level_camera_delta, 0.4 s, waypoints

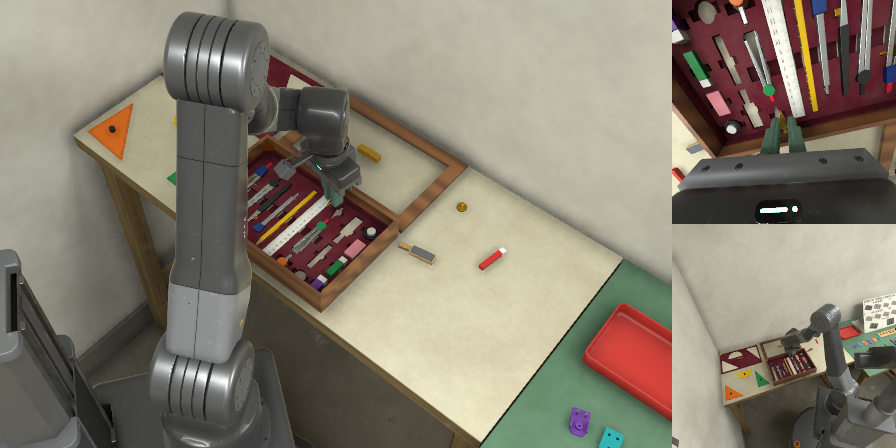R 1 1098 906, 6 100 7, -63 -1 78, 10. Base. Camera 1148, 0 79 61, 100 0 0

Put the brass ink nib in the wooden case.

R510515497500499499490 B500500500
